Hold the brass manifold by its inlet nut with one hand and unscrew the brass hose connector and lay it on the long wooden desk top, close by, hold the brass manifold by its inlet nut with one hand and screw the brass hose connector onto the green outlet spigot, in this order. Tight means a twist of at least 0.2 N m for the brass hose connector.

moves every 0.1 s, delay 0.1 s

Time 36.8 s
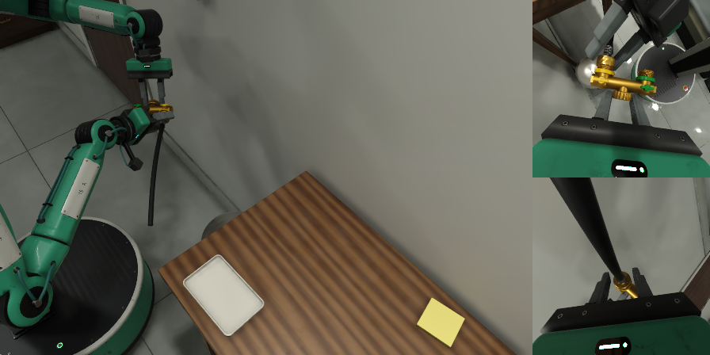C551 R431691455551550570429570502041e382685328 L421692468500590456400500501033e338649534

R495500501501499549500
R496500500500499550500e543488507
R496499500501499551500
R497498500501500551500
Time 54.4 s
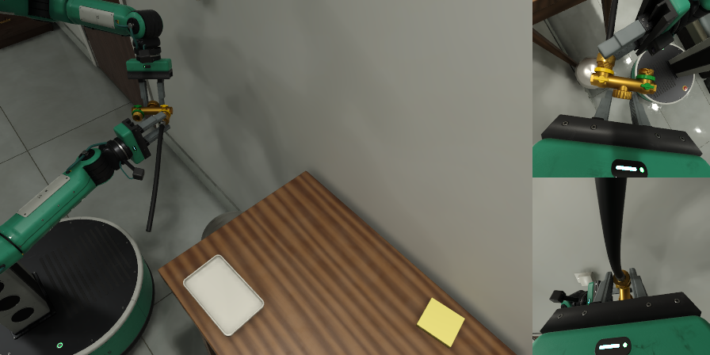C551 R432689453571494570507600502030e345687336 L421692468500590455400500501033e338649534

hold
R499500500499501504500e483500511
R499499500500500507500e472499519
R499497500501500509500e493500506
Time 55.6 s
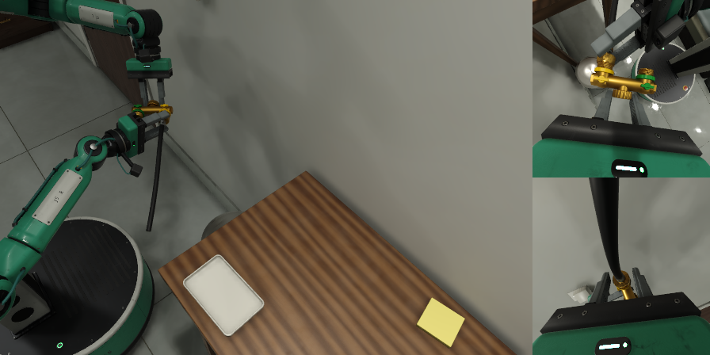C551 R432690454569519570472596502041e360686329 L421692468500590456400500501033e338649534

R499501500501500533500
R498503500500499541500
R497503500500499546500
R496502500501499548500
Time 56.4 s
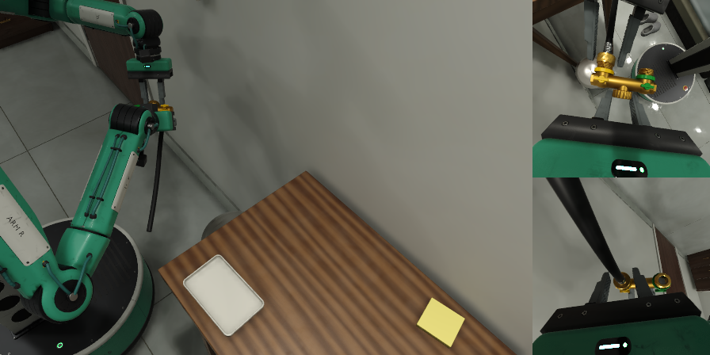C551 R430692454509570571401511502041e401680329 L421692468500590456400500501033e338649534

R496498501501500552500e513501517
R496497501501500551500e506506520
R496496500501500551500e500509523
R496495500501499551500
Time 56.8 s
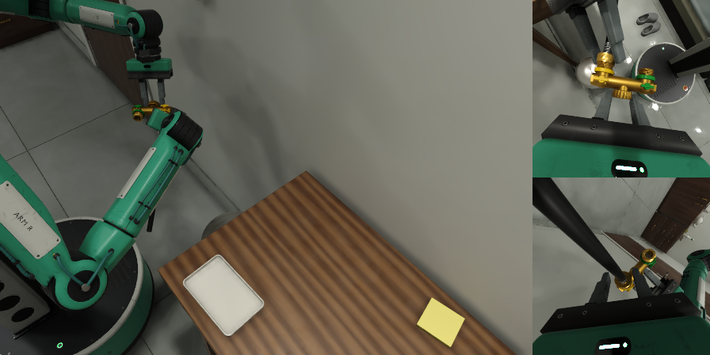C551 R428692454452551572428431501041e406681335 L421692468500590456400500501033e338649534

R496495501502499550500
R496496501501500546500
R497496500501500536500
R498497500501499524476
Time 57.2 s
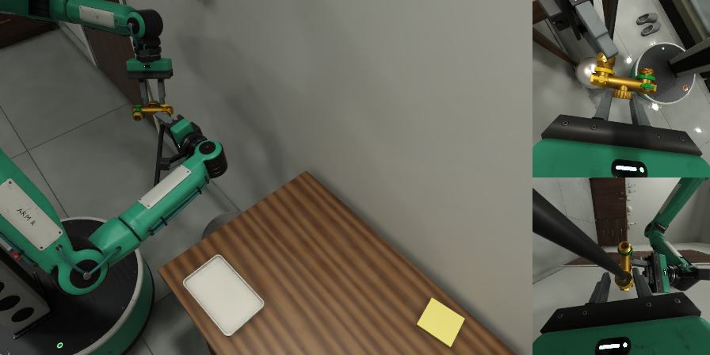C551 R427690454431505572492400499041e403685345 L421692468500590456400500501033e338649534

R499498500500499511500
R499499501500500503500
hold
R498500500500501491500
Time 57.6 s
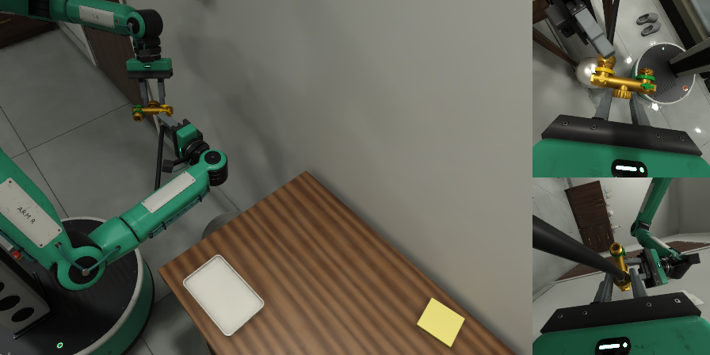C551 R427690454430493571508400498030e401687348 L421692468500590456400500501033e338649534

R499501500499501471500
R500502500499501456500
R501503499499501450500
R501503499499501450500
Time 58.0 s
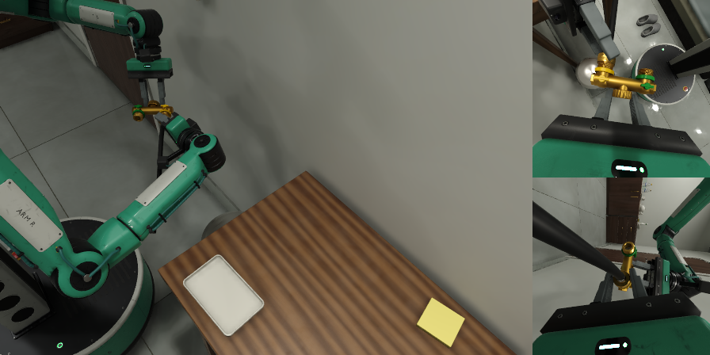C551 R427691454436527572461408499030e404684343 L421692468500589455400501501033e337649535

R502502499498501450500
R503501499498501450500e502492481
R504501499499501449500
R504500499499500450500
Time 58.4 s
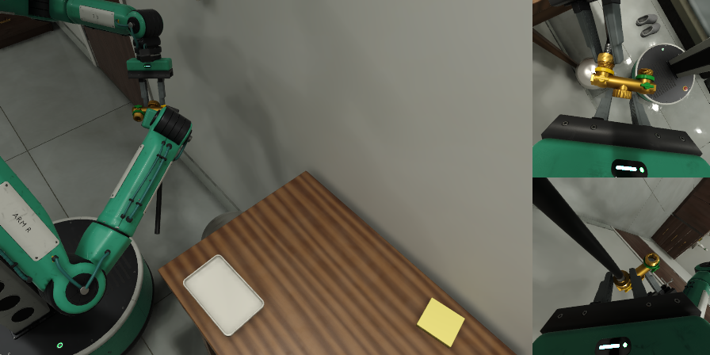C551 R429692453474565572408462501030e407679333 L421692468500589455400501501033e338649534

R504499499499500451500e481504491
R504498499500500452500e470509494
R503497499500500452500
R503496499499500451500e453511496
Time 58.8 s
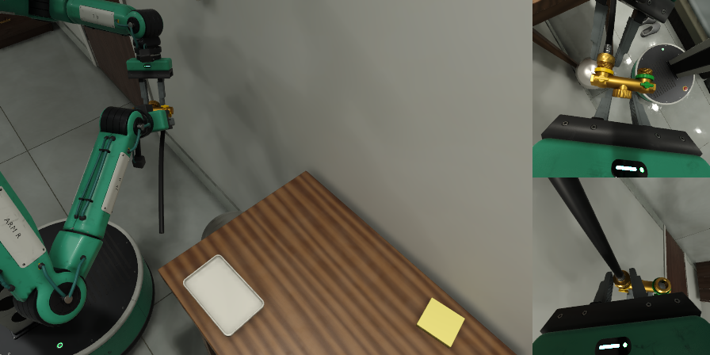C551 R430692453526565571406534502030e398681328 L421692468500589455400500501033e338649534

R503496499499501452500e442512499
R502496498499501454500e440509501
R500496498499501460500e444505503
R499496499499501467500e446504509
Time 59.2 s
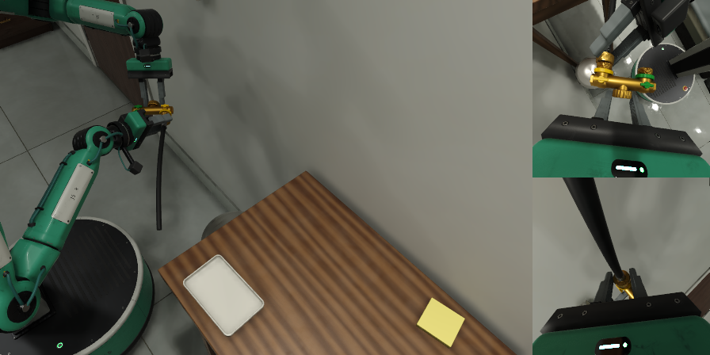C551 R432690453563533570451587503030e374685326 L421692468500590456400500501033e338649534

R499497500499501470500e439504519
R498498500500500474500
R497499499500500483500
R498500499499501489500e466499521
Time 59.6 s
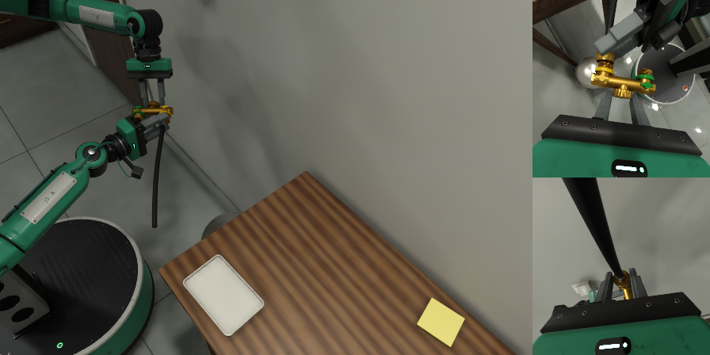C551 R432689453571507570487599503030e348687334 L421692468500590456400500501033e338649534

R499501499499501490500e492500507
R500500499499500490500
R500498499500499491500e529502483
Re518501491
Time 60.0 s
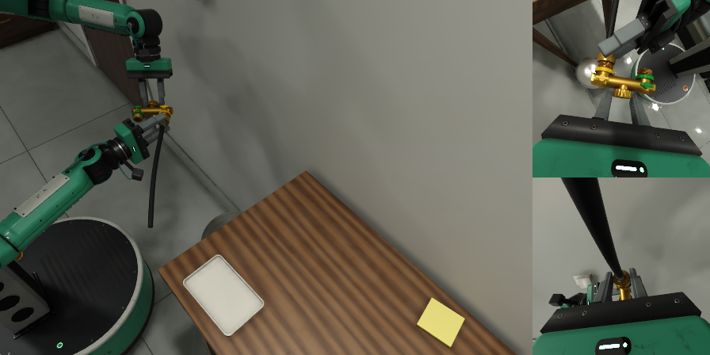C551 R432689453572495569505600501030e342686337 L421692468500590456400501501033e338649534

hold
hold
R498499500
hold
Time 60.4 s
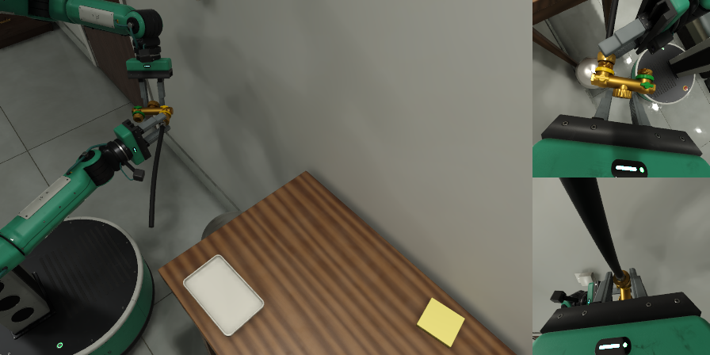C551 R432689453571493570508600502030e347687334 L421692468500590456400501501033e338649534

hold
R500500499
hold
hold
hold
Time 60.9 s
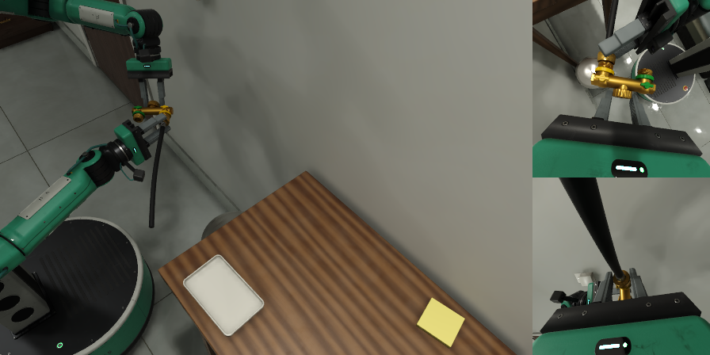C551 R432689453571493570507600502030e347687334 L421692468500590456400500501033e338649534

Re504501499
Re515500494
Re525500489
Re530499488
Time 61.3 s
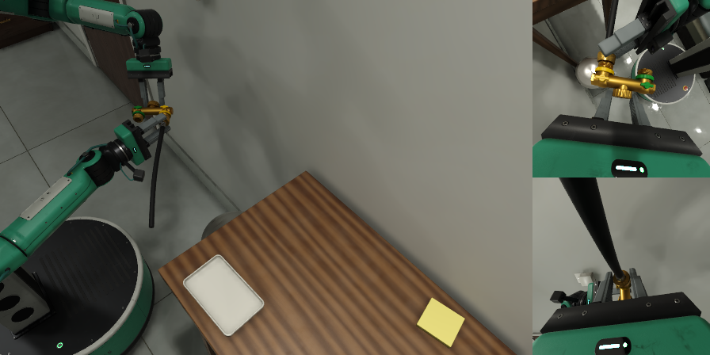C551 R432689453571493570507600502030e350687332 L421692468500590456400501501033e338649534

R500499499e531498489
R503500493499500506500e515496489
R508501484498500514500e499495488
R511499480499499518500e506492483
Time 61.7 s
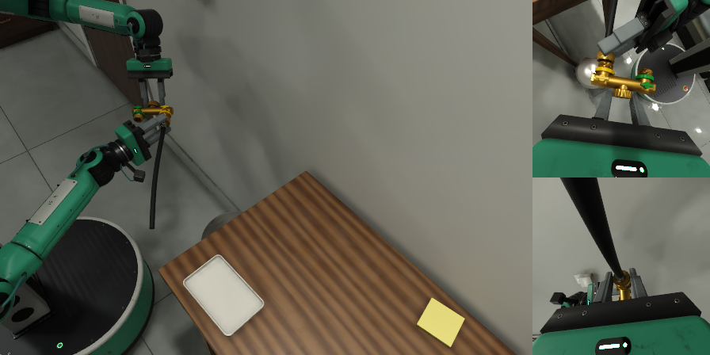C551 R433690451572497570504600501030e361685327 L421692468500590456400500501033e338649534

R512499484499499520500e536489477
R513500489498499523500e560485476
R513502490498498524500e566481478
R512502490498498524500e563476481 L500499499
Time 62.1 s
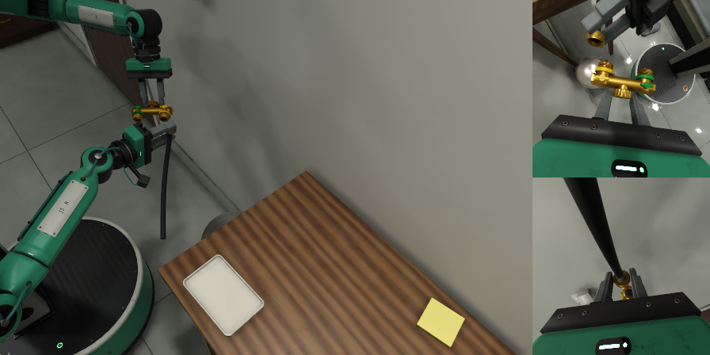C551 R438690444568520570473596499030e374680317 L421692468500590456400501501033e338649534

R511500489498498524500 L500498498499499500500
R511499489498499524500 L501498496
R511500489497499524500 L503498494499498500500
R511500490498498525500 L505499492500497500500
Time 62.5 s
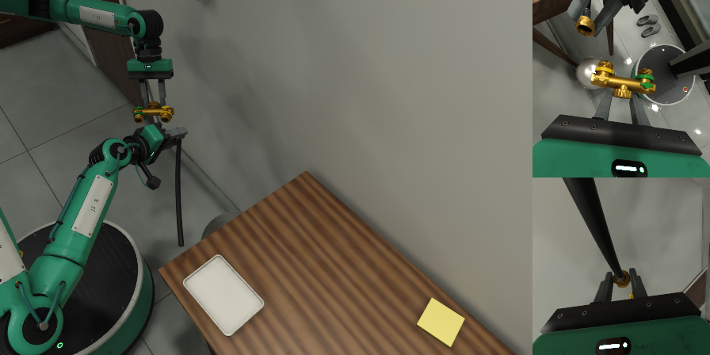C551 R444691440554545571441580495030e399669309 L422692467500589455400500500033e338649534

R511500490498498524500 L507499490499496499500
R510498490498498524500 L508499488499496499500
R509497489498498524500 L510498487499495500500
R510498489498499524500 L511498485499495500500
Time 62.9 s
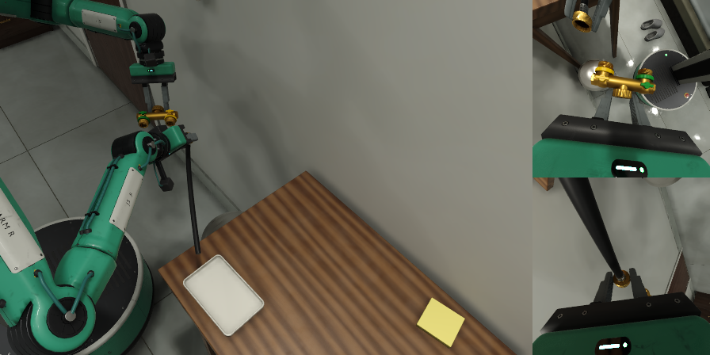C551 R449691435532563570416553491030e419651305 L425693463503589455400501494033e341650531

R510498488498499524500 L511499484498495500500
R513497485498498523500e522465498 L511499484498494500500
R521496476498496518500e515466495 L511499485499494499500
R529497468499494513500e508470493 L511498485499495499500
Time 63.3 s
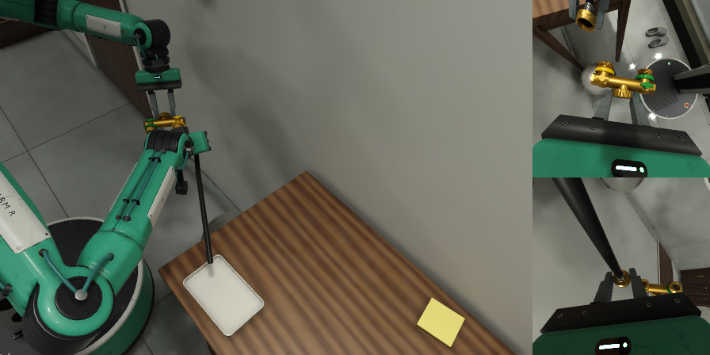C551 R454691429506573568403520488030e431633303 L431693456506588453401500486033e345651526

R534497463499493508500 L511498485498495500500
R535498462499493504500 L512499484498494500500
R535499462499493502500 L511499484499494499500e509505485
R535499461499493501500 L511499484499495499500
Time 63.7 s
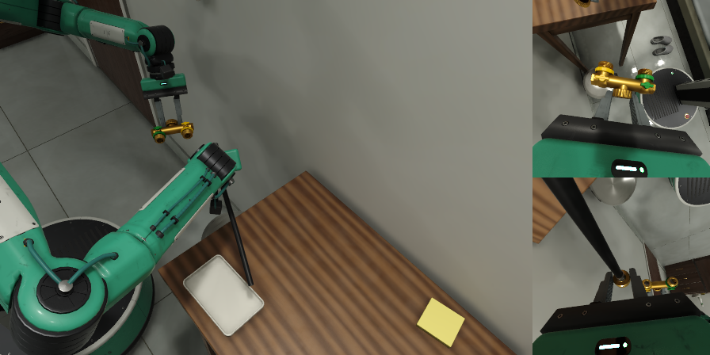C551 R469690414489574567403506478030e433621299 L437693449510587453403499478033e350652521

R534498461499493501500 L511499485498495500500
R535498460499493502500 L511498485498494500500
R535499461499492502500 L511498485499494499500
R534502462499492501500 L511499486499495499500
